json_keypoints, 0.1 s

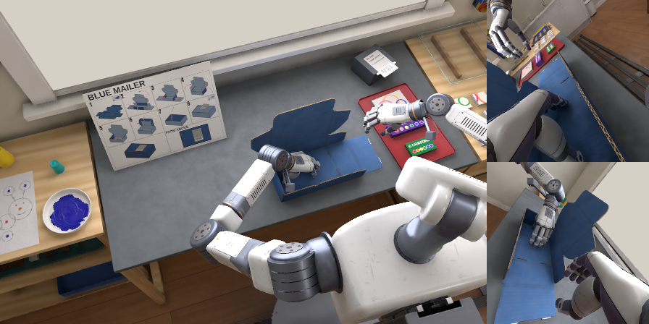R 516 -238 127, 9 22 -97, 37 90 24, 41, tips 14 19 125, 21 75 126, 4 75 126, -12 76 122, -27 78 109. L 460 33 15, 1 -2 -100, -9 100 -2, 96, tips 15 12 123, 21 -102 126, 5 -105 125, -13 -107 122, -27 -101 104. Base. Camera -97 369 1349, 44 -11 -89, -24 -97 0
{"right": {"points": [505.2, -264.0, 243.9, 505.0, -265.2, 120.0, 527.7, -210.1, 134.7], "thumb": [14.4, 18.7, 124.7], "index": [21.0, 75.1, 125.5], "middle": [3.7, 75.0, 125.7], "ring": [-12.2, 75.6, 121.6], "little": [-27.4, 77.8, 109.2]}, "left": {"points": [458.7, 35.7, 135.1, 454.7, 90.8, 13.8, 465.2, -24.7, 16.5], "thumb": [15.0, 12.2, 122.8], "index": [20.9, -101.5, 125.5], "middle": [4.7, -105.0, 124.7], "ring": [-12.8, -107.2, 121.9], "little": [-27.3, -101.5, 103.8]}, "base": [0.0, 0.0, 0.000]}

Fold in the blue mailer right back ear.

{"right": {"points": [523.9, -273.3, 226.2, 523.7, -273.9, 102.4, 548.9, -220.2, 117.2], "thumb": [14.5, 18.5, 124.7], "index": [21.0, 75.2, 125.5], "middle": [3.7, 75.1, 125.7], "ring": [-12.1, 75.7, 121.6], "little": [-27.0, 77.2, 109.2]}, "left": {"points": [459.3, 34.4, 125.7, 454.0, 92.5, 5.9, 464.4, -23.0, 5.5], "thumb": [15.1, 12.4, 123.6], "index": [21.2, -106.1, 123.7], "middle": [4.3, -106.4, 125.7], "ring": [-12.7, -107.3, 121.8], "little": [-28.1, -104.6, 101.7]}, "base": [0.0, -0.1, 0.000]}
